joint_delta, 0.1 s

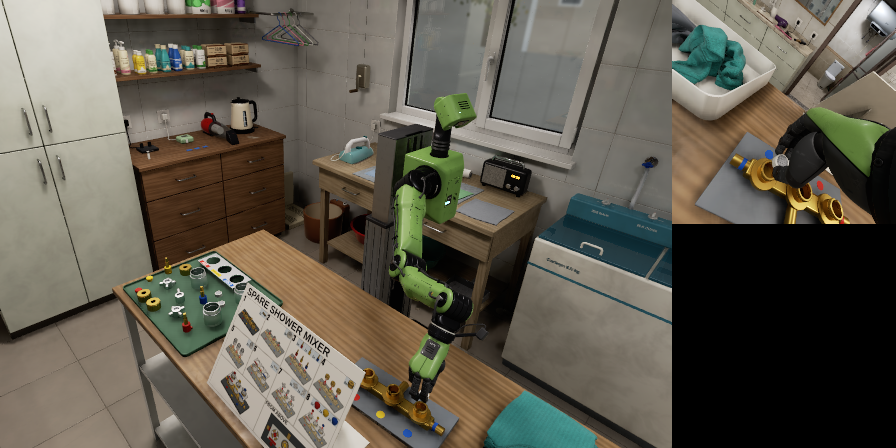R joints 49 47 55 -89 52, 526 -659 933, 0 0 -100, 9 -100 0, 16, tips 15 30 124, 24 60 125, 6 62 125, -10 43 56. Torso joints 637. Base. Camera 894 -1340 1775, -63 62 -47, 69 73 3

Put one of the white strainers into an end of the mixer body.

R482495487521521485t500514496i499495498m501494498r500500500 B500500500
